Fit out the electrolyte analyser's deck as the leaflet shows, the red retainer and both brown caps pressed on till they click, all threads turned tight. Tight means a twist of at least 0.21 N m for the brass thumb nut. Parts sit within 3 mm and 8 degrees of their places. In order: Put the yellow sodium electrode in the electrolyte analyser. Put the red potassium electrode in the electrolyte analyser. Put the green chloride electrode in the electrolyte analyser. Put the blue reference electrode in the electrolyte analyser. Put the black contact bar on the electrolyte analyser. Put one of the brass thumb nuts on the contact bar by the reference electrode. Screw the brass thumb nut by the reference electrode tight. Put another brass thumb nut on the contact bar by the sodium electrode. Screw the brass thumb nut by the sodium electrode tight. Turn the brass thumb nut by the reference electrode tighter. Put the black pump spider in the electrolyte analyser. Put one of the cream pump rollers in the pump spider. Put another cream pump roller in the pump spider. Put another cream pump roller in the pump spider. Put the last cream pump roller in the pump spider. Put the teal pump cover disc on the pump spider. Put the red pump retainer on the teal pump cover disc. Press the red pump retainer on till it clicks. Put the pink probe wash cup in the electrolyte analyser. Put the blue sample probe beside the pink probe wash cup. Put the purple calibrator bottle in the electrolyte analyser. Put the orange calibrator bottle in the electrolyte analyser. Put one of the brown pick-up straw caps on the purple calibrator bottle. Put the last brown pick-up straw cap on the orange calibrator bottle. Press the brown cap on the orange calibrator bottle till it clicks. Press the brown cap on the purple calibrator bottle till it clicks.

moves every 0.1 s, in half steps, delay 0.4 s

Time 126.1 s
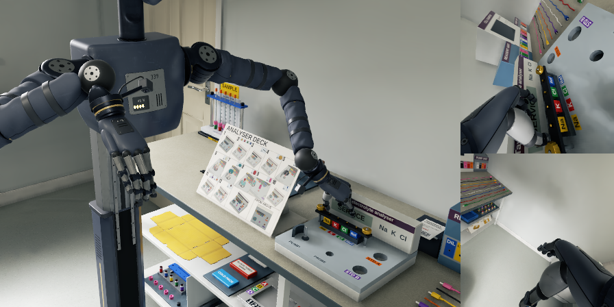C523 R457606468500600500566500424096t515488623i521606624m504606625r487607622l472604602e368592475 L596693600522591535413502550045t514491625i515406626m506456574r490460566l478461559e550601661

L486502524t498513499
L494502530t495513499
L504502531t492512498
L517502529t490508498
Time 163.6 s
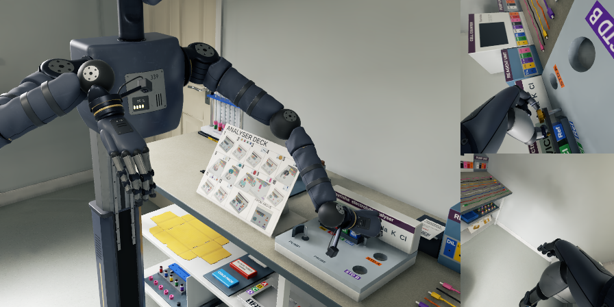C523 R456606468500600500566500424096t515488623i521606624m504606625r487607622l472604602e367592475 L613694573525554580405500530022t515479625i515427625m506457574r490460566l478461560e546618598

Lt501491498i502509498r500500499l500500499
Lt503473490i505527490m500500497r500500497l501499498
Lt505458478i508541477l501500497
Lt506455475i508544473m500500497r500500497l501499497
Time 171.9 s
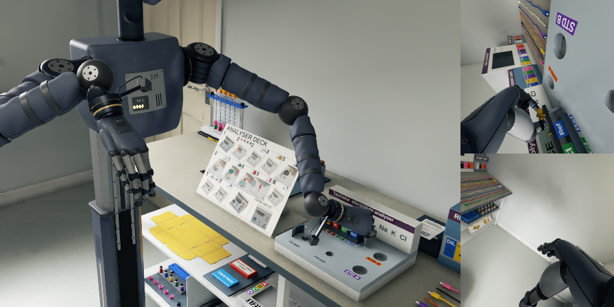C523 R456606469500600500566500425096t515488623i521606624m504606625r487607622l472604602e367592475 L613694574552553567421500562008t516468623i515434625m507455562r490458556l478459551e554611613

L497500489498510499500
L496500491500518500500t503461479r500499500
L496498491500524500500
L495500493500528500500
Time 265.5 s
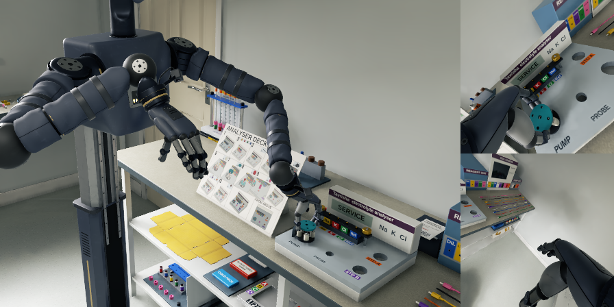C523 R478606493500600500583500444096t515488623i521606624m504606625r487607622l472604602e391592477 L568695581502600500416501445051t515489624i524422626m506422625r490457556l478458551e536609638

L500508500
L500506500
hold
hold
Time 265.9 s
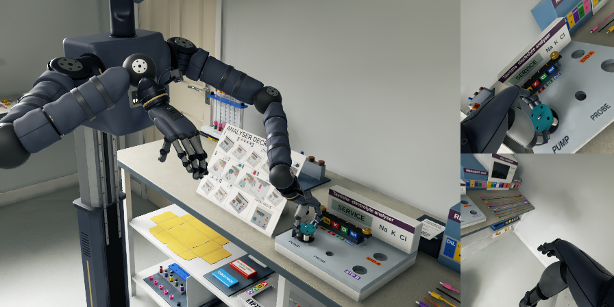C523 R478606493500600500583500444096t515488623i521606624m504606625r487607622l472604602e391592477 L568697581502600500416501445051t515489624i524422626m506422625r490457556l478458551e535611638

Lt500486499i500507499m500507498
Lt500494500i500503500m500503500
L500498500t500501500i500499500m500499500
L500496500t500501500i499498500m500498500
L500486500t500502500i500497500m500497500
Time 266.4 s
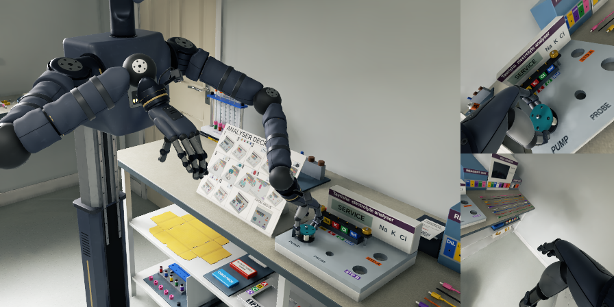C523 R478606493500600500583500444096t515488623i521606624m504606625r487607622l472604602e391592477 L568699581502600500416501445051t515489624i524422626m506422625r490457556l478458551e535612638

L500472500t500503500i500496500m500496500
L500460500t500507500i500492500m500491500r500501502l500501501
L500456502t500504500r500502506l501502506e512474509
L500472502t500501500m500495500r500501504l500501504
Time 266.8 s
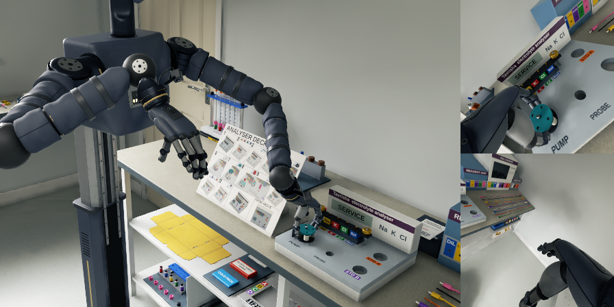C523 R478606493500600500583500444096t515488623i521606624m504606625r487607622l472604602e391592477 L568698581502600500416501445055t515491624i524420626m506421625r490457556l478458551e535612638

L500488500r500503504l500501503
Lr500502504l500500502
hold
hold
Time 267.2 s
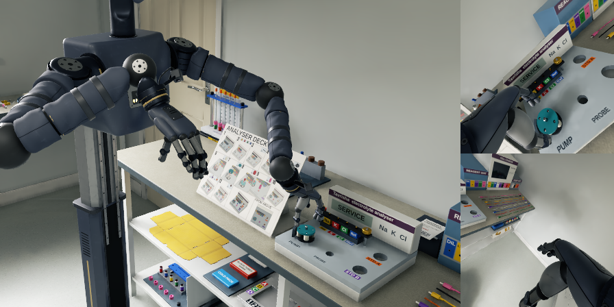C523 R478606493500600500583500444096t515488623i521606624m504606625r487607622l472604602e391592477 L568690581502600499416501446068t515496624i524412626m506412625r490459560l478460554e537608640

Lt500502500i499497500m500505499r500499501l500500502
Lt500507500i496491500m499522490
Lt500513500i494486499m499537472r500499501
Lt500515499i493486498m500537459r500500501l501500501
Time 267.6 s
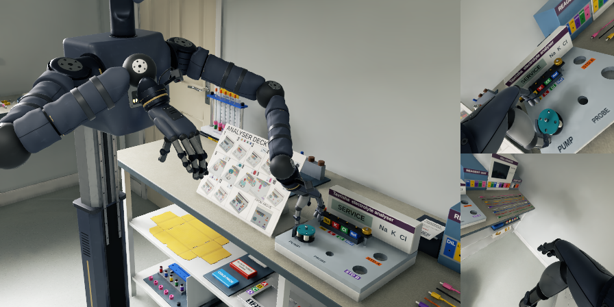C523 R478606493500600500583500444096t515488623i521606624m504606625r487607622l472604602e391592477 L568689581502600500416501445068t515495624i524412626m506412625r490461564l478460557e537607640

Li497492498m499521462r500500501
hold
Li498499499l500501501
Li498499500m500500497
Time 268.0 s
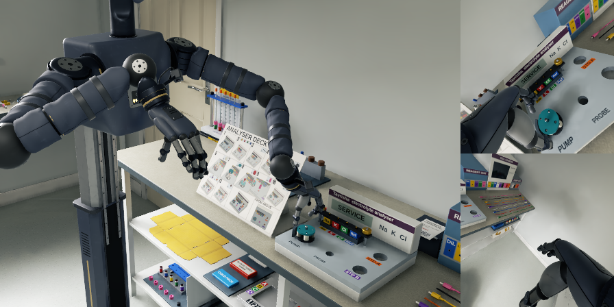C523 R478606493500600500583500444096t515488623i521606624m504606625r487607622l472604602e391592477 L568689581502600500416501445068t515502625i520403626m507435614r490460565l478460558e537607640

L501500502t500492501i498507501m500500498
L510490511500498500500t500484501i499519502
L521476524500494500500t500485501
L536464544502488500500t500488500i500513500
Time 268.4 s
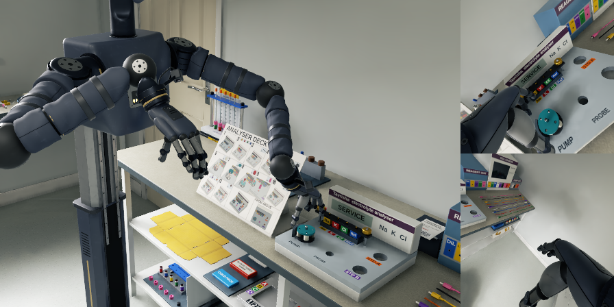C523 R478606493500600500583500444096t515488623i521606624m504606625r487607622l472604602e391592477 L568689581502600500416501445071t515512623i516395624m506456576r490460566l479461559e537607640

L550460564503482503500t500487500i500512500
L558454581503476503500t500497500i500501500e512466549
L563450594505472503500t500492500i500505500m500500499r500500499l501500499e510466550
L559452602505466505500t500497500i500505500m500501500r500500501l501500500e508466551
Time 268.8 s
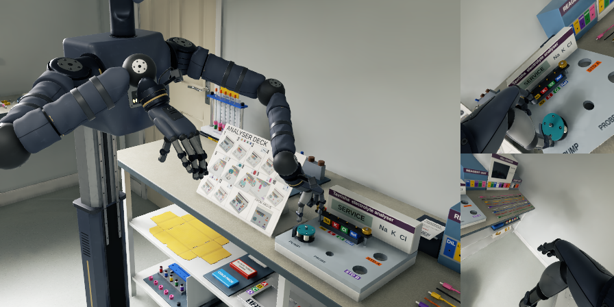C523 R478606493500600500583500444096t515488623i521606624m504606625r487607622l472604602e391592477 L571686585502600500418501443047t515497624i515412625m506456574r490460566l478461560e538605642

L553460606504460507500i500505500
L544476610506456508500t500497500i500503500m500500501r500500501
L535492614506452508500i500504500m500499500r500500499
L520508615504450509500t500492499i501509499m500500498r500500497l500499498
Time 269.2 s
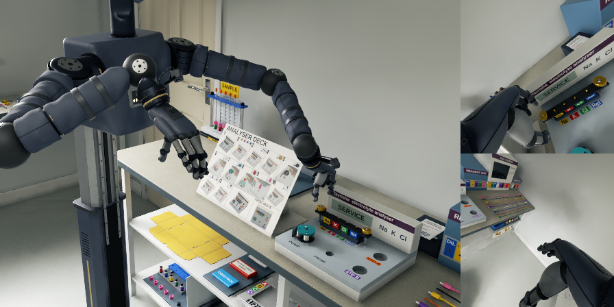C523 R478606493500600500583500444096t515488623i521606624m504606625r487607622l472604602e391592477 L583676603499600503430502429035t515488625i515419625m506456574r490460566l479461559e540599652

L509518612504450509500t500499500i500502500m501500500r500500499l500499500
L493532608503450511500i500497500m500500501r500500501
L480546604501450511500t500502500l500500501e491516527
L466554603501450511500
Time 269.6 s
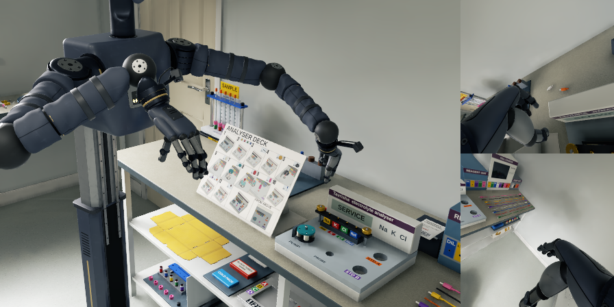C523 R478606493500600500583500444096t515488623i521606624m504606625r487607622l472604602e391592477 L592672627492600505457501410028t515484624i515425625m506456574r490460566l479461560e540596661

L453554604502450509500
L441552601500452508500
L430552596498456510500
L420550589496460509500
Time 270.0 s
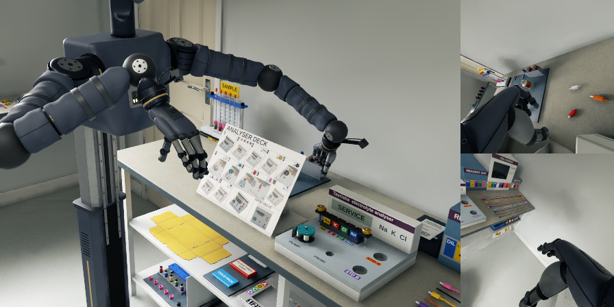C523 R478606493500600500583500444096t515488623i521606624m504606625r487607622l472604602e391592477 L589680649483598501493500400027t515483624i515424625m506456574r490460566l479460560e538599668

L415548584496464507500e468500570
L413546575499470506500
L415548565499474506500
L429546550499480504500
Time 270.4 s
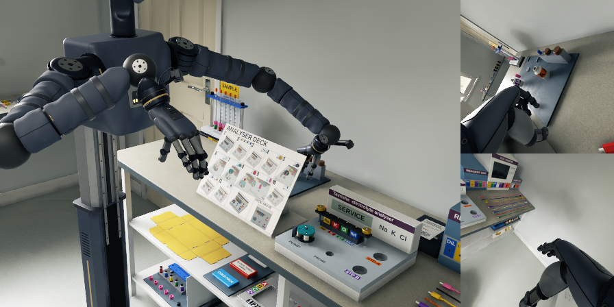C523 R478606493500600500583500444096t515488623i521606624m504606625r487607622l472604602e391592477 L576692670477597494527500404027t515482624i515424625m506456575r490460566l479461560e534604679

L447542536500488502500
L468534519498494501500
L485524509
L495514503
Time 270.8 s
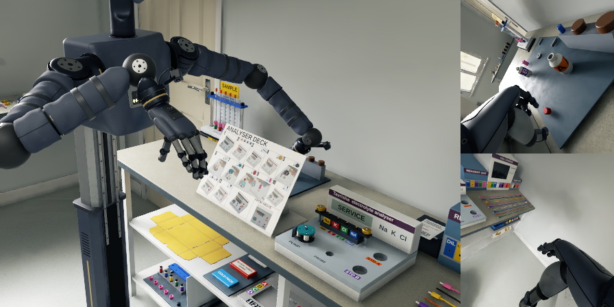C523 R478606493500600500583500444096t515488623i521606624m504606625r487607622l472604602e391592477 L557702685475596487548500412027t515482624i515424625m506456575r490460566l479461560e527604693

hold
hold
hold
L500506500502498500500t500495500i500505500
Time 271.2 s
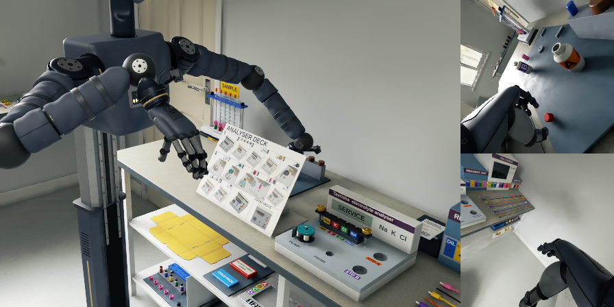C523 R478606493500600500583500444096t515488623i521606624m504606625r487607622l472604602e391592477 L552708689475596485551499414027t515482624i515424625m506456575r490460566l479461560e524606696

L500516500
L499522498t500495500i500505500
L500520498t500496500i500505500
L500516500i500505500
L500510502t500497500i500505500
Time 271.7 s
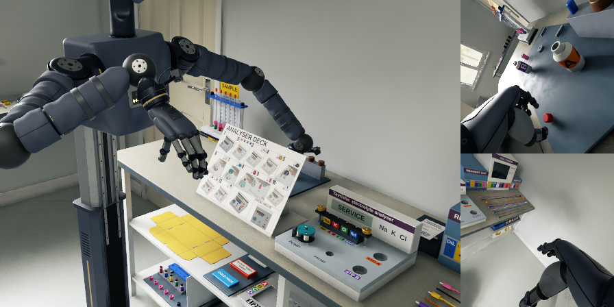C523 R478606493500600500583500444096t515488623i521606624m504606625r487607622l472604602e391592477 L551709689475596485551500414026t515482624i515424625m506456575r490460566l479461560e524607695

Lt500497500i500505500
L500502500t500497500i500505500
Lt500497500i500505500
Lt500496500i500505500
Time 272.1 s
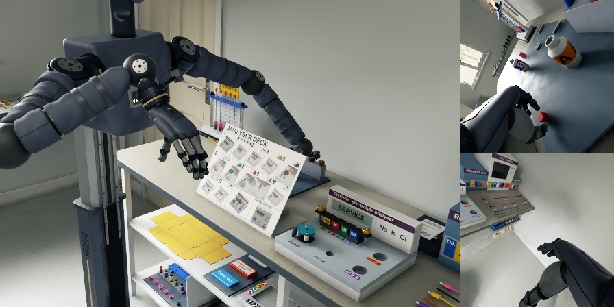C523 R478606493500600500583500444096t515488623i521606624m504606625r487607622l472604602e391592477 L552714689475596485552500414017t515476624i515431625m506456575r490460566l479461560e524610693

Li500505500
Lt500496500i501506500
Lt500496499i501505498m500500499r500500499
Lt501491497i502510496m500500497r500500497l500500498
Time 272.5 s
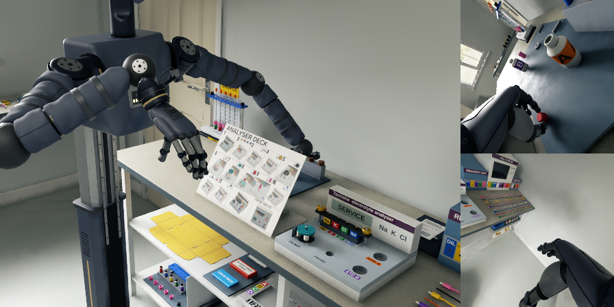C523 R478606493500600500583500444096t515488623i521606624m504606625r487607622l472604602e391592477 L551714689475596485552500414010t515472624i516437626m506456575r490460566l479461560e524611692

L500498500t501486495i502514494
L500486500t501486496i502512496m500500497r500500497l501500497
L505472497t501486496i502512496m500500497r500500497
L520458486500506502500m500500497r500500497l501499498
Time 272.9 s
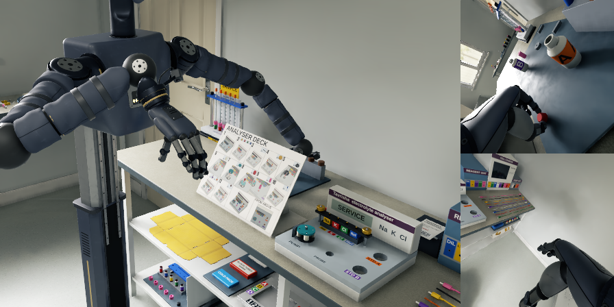C523 R478606493500600500583500444096t515488623i521606624m504606625r487607622l472604602e391592477 L551714689475596485552500414008t515471624i516440626m506456574r490460566l479461560e524611692

L540450473500512502500m500500497r500500497l500500498
L566446453500522500500e527484466
L584446437500532500500m500500497r500500497l500500498
L592446422500542500500
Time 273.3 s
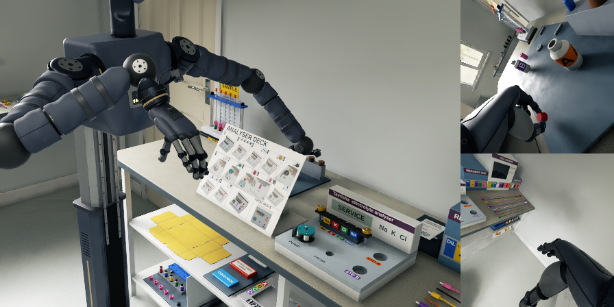C523 R478606493500600500583500444096t515488623i521606624m504606625r487607622l472604602e391592477 L552710689475596485551501414006t515470624i517441625m506456570r490460562l479460556e524609694

L589448417500546500500m500500497r500499498l500499498
L581450415500550498500
L571452417502552499500t502486497m500500497r499499499l500499498
L558452418502552499500e523480442
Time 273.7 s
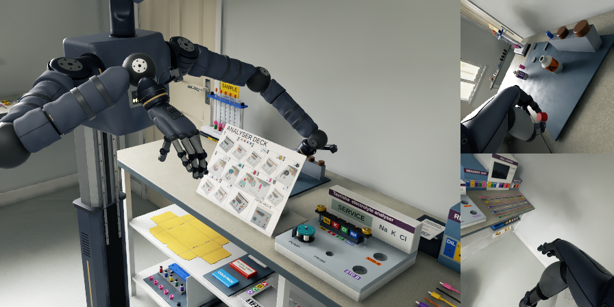C523 R478606493500600500583500444096t515488623i521606624m504606625r487607622l472604602e391592477 L567699678472595490534500406006t515470624i517441625m506456567r491460559l479460554e529606687

L548454417500552500500m500499498r499499499l500499499e518474453
L537456419500552500500
L527456418500552500500
L518456420500552498500t502487496r500498499
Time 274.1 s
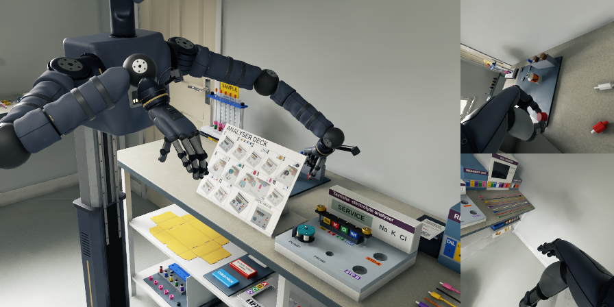C523 R478606493500600500583500444096t515488623i521606624m504606625r487607622l472604602e391592477 L583688661470595502498501400006t515470624i517441625m506456564r490459557l478459552e536605673

L512458419499552498500
L505462417498552500500
L499468415500552500500
L489486415500552500500e506484477
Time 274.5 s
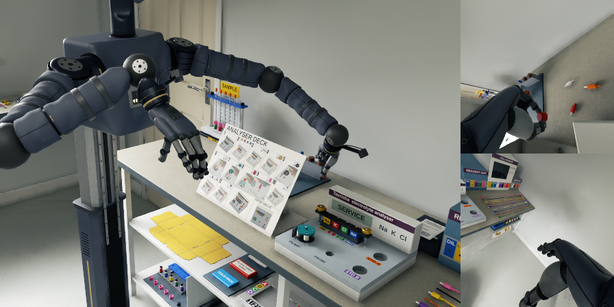C523 R478606493500600500583500444096t515488623i521606624m504606625r487607622l472604602e391592477 L591678643473595513460501408007t516470624i517441625m506455562r490458556l478458551e539600664

L479504410500552500500
L470522406500552500500
L461532401500552500500
L449534398498552500500e498516458
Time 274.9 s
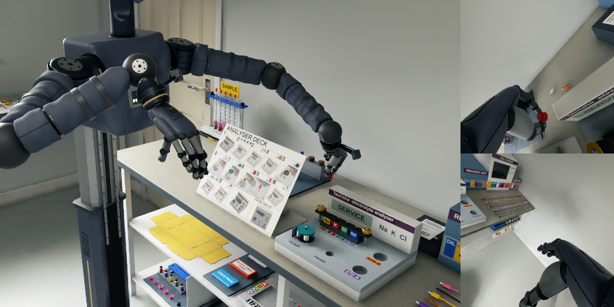C523 R478606493500600500583500444096t515488623i521606624m504606625r487607622l472604602e391592477 L592671628479596521432501427007t516470624i517441625m506455562r490457556l478458551e540595660

L440536396498550500500e498514452
L434538401498542500500e495518447
L434540411500534500500e490522448
L445542430500526500500
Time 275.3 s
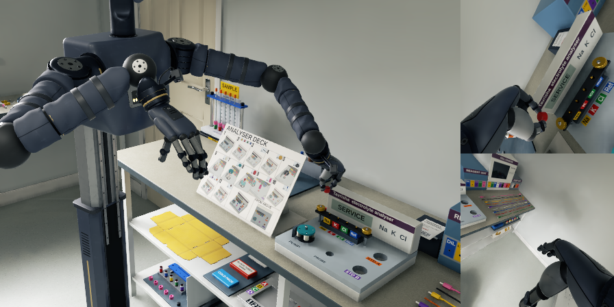C523 R478606493500600500583500444096t515488623i521606624m504606625r487607622l472604602e391592477 L586676606490595528407501463007t516470624i517441625m506455562r490457556l478458551e541596653

L461542451498518500500
L477536476
L492524492500502500500
L498512500
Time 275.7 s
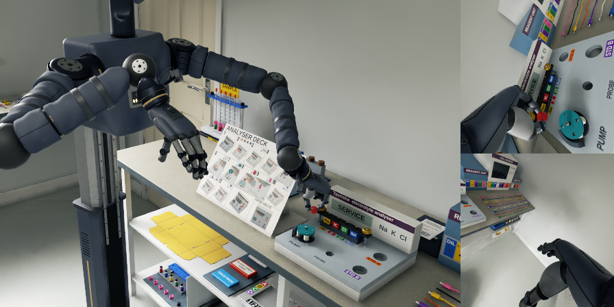C523 R478606493500600500583500444096t515488623i521606624m504606625r487607622l472604602e391592477 L574683587498595530401501489007t516470624i517441625m506455562r490457556l478458551e540600642

hold
L500500500
hold
L501500502500500502500
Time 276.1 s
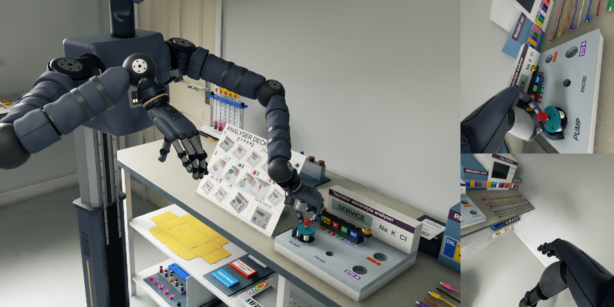C523 R478606493500600500583500444096t515488623i521606624m504606625r487607622l472604602e391592477 L568690580500596530400501497007t516470624i517441625m506455562r490457556l478458551e537605637

L501502502498500510500
L501504502498500516500
L501506502499500512500
L501510502
L500512500
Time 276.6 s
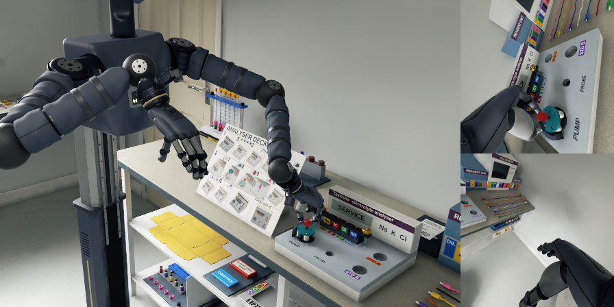C523 R478606493500600500583500444096t515488623i521606624m504606625r487607622l472604602e391592477 L568691581499596529400500497007t516470624i517441625m506455562r490457556l478458551e537605636

L498512500
L498508500
L500506500
L500504500
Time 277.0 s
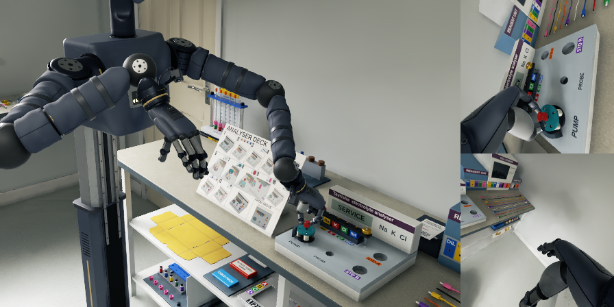C523 R478606493500600500583500444096t515488623i521606624m504606625r487607622l472604602e391592477 L568692581493596529400493497007t516470624i517441625m506455562r490457556l478458551e537606637

hold
Lt503486496
hold
Lt502491497i501508497
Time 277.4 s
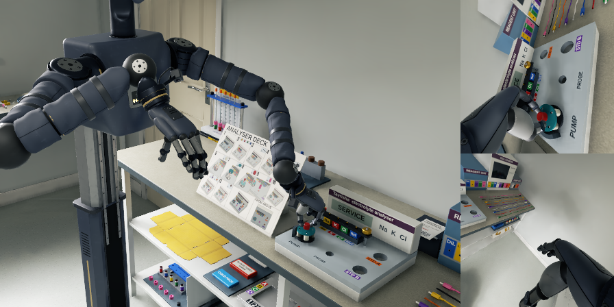C523 R478606493500600500583500444096t515488623i521606624m504606625r487607622l472604602e391592477 L568694581493596529400493497007t516470624i517441625m506455562r490457556l478458551e537607637

L500498498t500498499i500502499
L500496498t499501500i500499500
Lt499502500i500498500
L500496500t500503500i500497500
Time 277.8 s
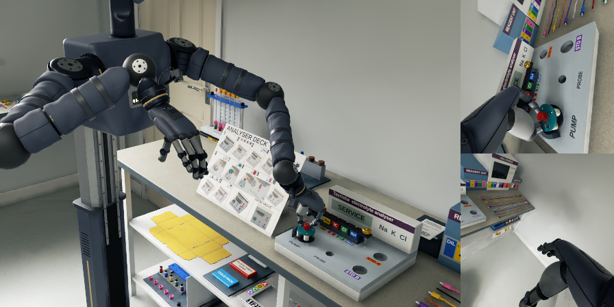C523 R478606493500600500583500444096t515488623i521606624m504606625r487607622l472604602e391592477 L568695581493596529400493497007t517470624i517441625m506455562r490457556l478458551e537607637

L500488502496500499500t500505500i500494500m500500501r500501501l500500501
L499476504492500498500i499493500m500501505r500502504l501502503
L499470506490500498500t499502500m500502507r500501503l500501503e510480527
L497470505488500497500m500502508r500501506l501502505e510478525
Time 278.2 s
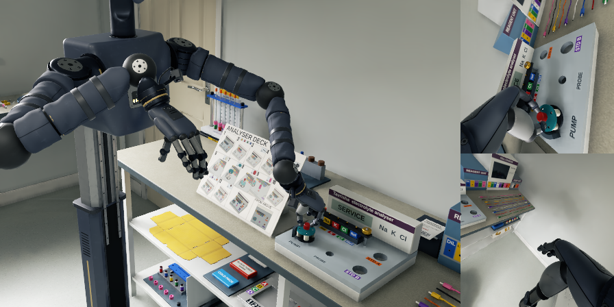C523 R478606493500600500583500444096t515488623i521606624m504606625r487607622l472604602e391592477 L568694581493596529400493497010t516472624i516438625m506455562r490457556l478458551e537607637

Lm500500506
Lm500499505l500500503
L500500500m500500502r500500502l500500502
Lm500500502r500500502
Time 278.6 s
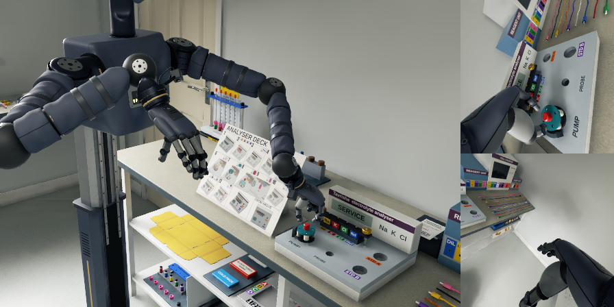C523 R478606493500600500583500444096t515488623i521606624m504606625r487607622l472604602e391592477 L568690581494597524400494498017t516476624i516431625m506456567r490459559l478460554e538604641

Lt501499500i499499500
Lt520490500i500483501m499500508r500500502l500500501
Lt543471490i501459495m498483537r499499524l500501509
Lt549453474i508439480m496436550r496467552l496489534
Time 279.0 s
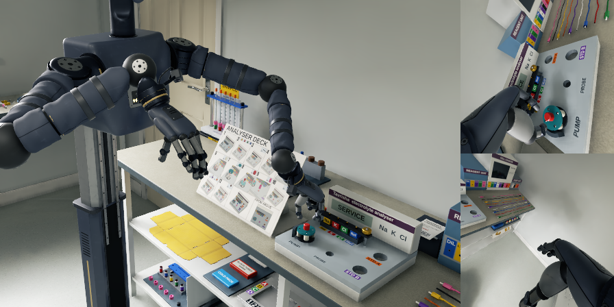C523 R478606493500600500583500444096t515488623i521606624m504606625r487607622l472604602e391592477 L568688581495598521400495498017t515476624i515431625m506457573r490459564l478460558e539602643

Lt530441459i507448474m498402525r493414542l486450543
Lt497445457i509469479m500409489r494403510l481419517
Lt486466473i506488489r496433484l483433495
L500500500t494489490i503499499m501489492l493473488
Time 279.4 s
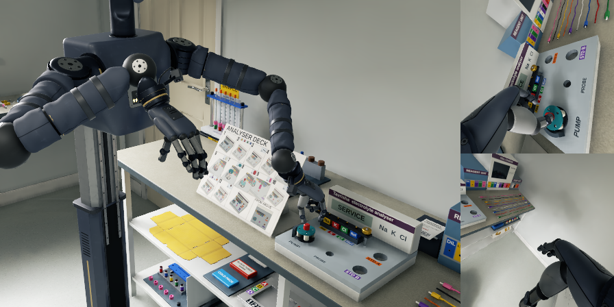C523 R478606493500600500583500444096t515488623i521606624m504606625r487607622l472604602e391592477 L568688581495598521400495498018t547459621i516401624m505451600r489461580l478462565e539602643

Lt499502502i496515514m500512509r500494495l497494494
Lt498517511i491546527m499556521r501528515l500510506
Lt485531513i492574524m501593494r505579509l509546511
Lt473542505i496573511m502586461r507595471l518574487
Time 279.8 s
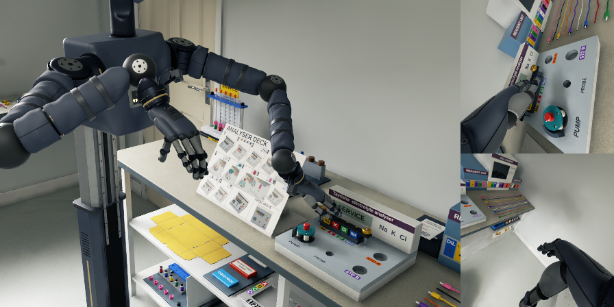C523 R478606493500600500583500444096t515488623i521606624m504606625r487607622l472604602e391592477 L568688581495598521400495498029t558399575i526359600m504350605r483362605l459384593e539602643

Lt469541494i499545500m502547454r506566450l517562465
Lt479526493i501518497l513528459
Lt489514498i500504499l505504478
Lt495504498i500504499m500500494r500500494
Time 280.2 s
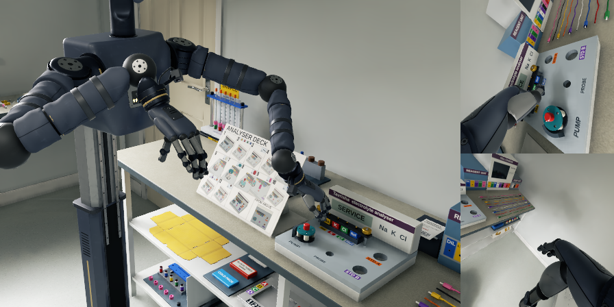C523 R478606493500600500583500444096t515488623i521606624m504606625r487607622l472604602e391592477 L568688581495598521400495498000t554414587i517403626m504409625r484395620l460400601e539602643

L500500502498498500500i500504499r500499496l500500497
L499500504490498498500t498502499
L497500505481498495500t499501499l500500499
L496502507475500494500
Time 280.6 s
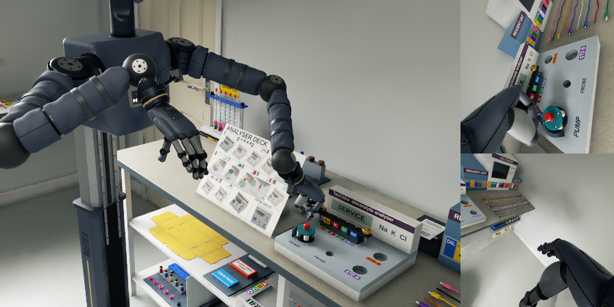C523 R478606493500600500583500444096t515488623i521606624m504606625r487607622l472604602e391592477 L568688581495598521400495498000t524454582i517448626m506456579r490461570l478462562e539602643

L496504509475498494500
L497508505481498495500
L498510501490500498500
L500506500496500499500
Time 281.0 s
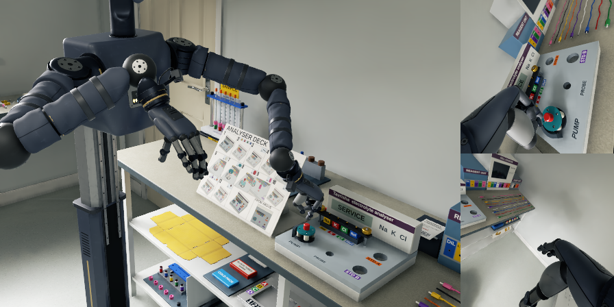C523 R478606493500600500583500444096t515488623i521606624m504606625r487607622l472604602e391592477 L567688581497599512400497497000t521456581i517452625m506456574r490460567l478462560e539603646

hold
hold
hold
L500508502
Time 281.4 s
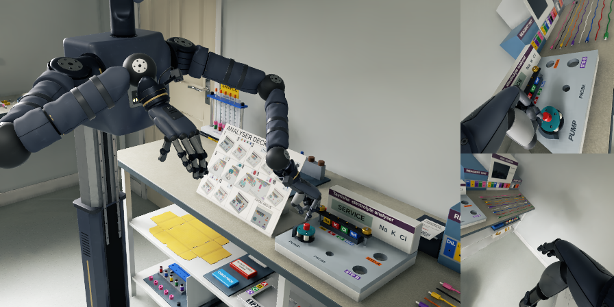C523 R478606493500600500583500444096t515488623i521606624m504606625r487607622l472604602e391592477 L567690582500600500400500496000t521456580i517452625m506456574r490460567l478462560e539604653

L498516501
L498520501
L500518502
L498522501
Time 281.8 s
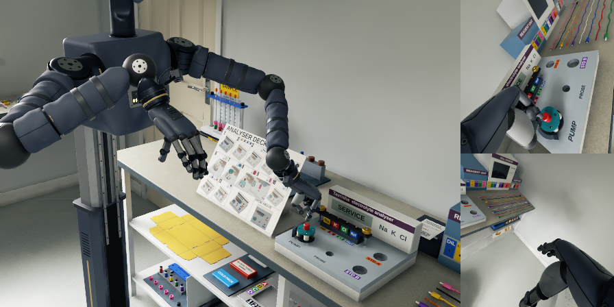C523 R478606493500600500583500444096t515488623i521606624m504606625r487607622l472604602e391592477 L567690582500600500400500496000t521456580i517452625m506456574r490460567l478462560e539604653

L496528501
L496534501
L496538499501502504500i499497501
L494538500i499495502
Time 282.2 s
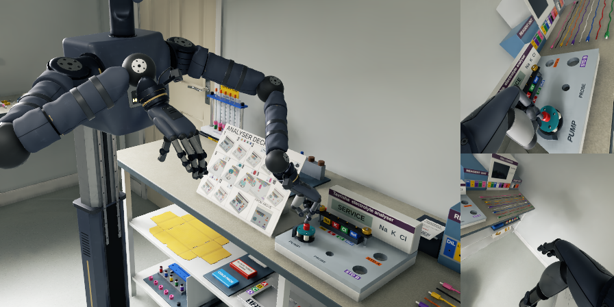C523 R478606493500600500583500444096t515488623i521606624m504606625r487607622l472604602e391592477 L567692582501600500400501496000t521456580i517454624m506456574r490460567l478462560e538606653

L490538499
hold
hold
L492532500i499494502
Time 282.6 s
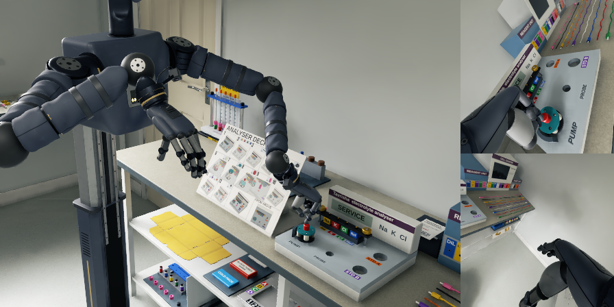C523 R477606493500600500583500444096t515488623i521606624m504606625r487607622l472604602e391592477 L568692583502600499400502496000t521456580i518457623m506456574r490460567l478462560e538607653

L492522500i499493502e501502490
L494506499
L496490499i499493502
L498476500i499493502
L500470500i499496501
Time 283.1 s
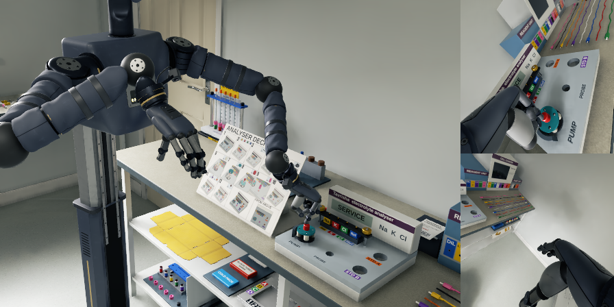C523 R477606493500600500583500444096t515488623i521606624m504606625r487607622l472604602e391592477 L568692582501600499400501496000t521456580i518456623m506456574r490460567l478462560e538607653

L498480501i500499500
Li500501500
Li500499501
Li500499500
